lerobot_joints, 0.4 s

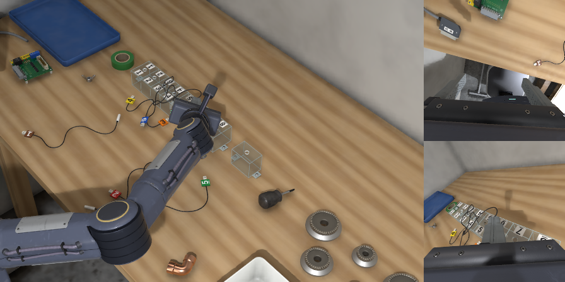R joints 51 57 62 75 -14 26 -45, 699 -273 77, 73 56 -40, 48 -83 -28, 0. L joints -28 12 -13 98 -17 77 20, 409 180 150, 0 0 -100, 0 -100 0, 110. Torso joints 373. Camera -227 -1017 1191, 55 41 -72, 61 -79 2
{"right_j1.pos": 51.4, "right_j2.pos": 56.9, "right_j3.pos": 61.7, "right_j4.pos": 75.3, "right_j5.pos": -13.9, "right_j6.pos": 25.7, "right_j7.pos": -44.6, "right_grip.pos": 0, "left_j1.pos": -27.6, "left_j2.pos": 12.0, "left_j3.pos": -12.6, "left_j4.pos": 97.5, "left_j5.pos": -17.3, "left_j6.pos": 76.8, "left_j7.pos": 20.0, "left_grip.pos": 100, "t1.pos": 372.7}

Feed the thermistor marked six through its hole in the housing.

{"right_j1.pos": 51.2, "right_j2.pos": 55.9, "right_j3.pos": 59.9, "right_j4.pos": 78.3, "right_j5.pos": -17.5, "right_j6.pos": 20.5, "right_j7.pos": -47.7, "right_grip.pos": 1, "left_j1.pos": -27.6, "left_j2.pos": 12.0, "left_j3.pos": -12.6, "left_j4.pos": 97.5, "left_j5.pos": -17.3, "left_j6.pos": 76.8, "left_j7.pos": 20.0, "left_grip.pos": 100, "t1.pos": 372.7}
